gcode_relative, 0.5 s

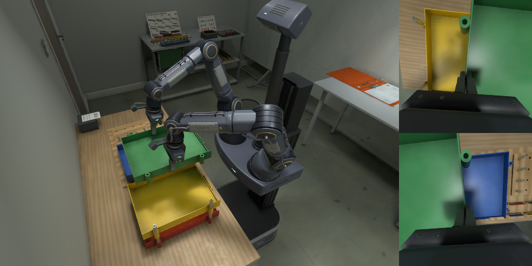R 504 -198 259, 14 0 -99, -1 -100 0, 3. L 503 55 258, 15 0 -99, -1 -100 0, 3. Base. Camera 680 663 977, -34 -68 -65, -90 44 0

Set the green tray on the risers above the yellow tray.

T1 G91 G1 X-13.3 Y99.1 Z-24.7 A0.0 B0.0 C0.0 S0.0
T2 G91 G1 X-13.1 Y99.6 Z-25.1 A0.0 B0.0 C0.0 S0.0
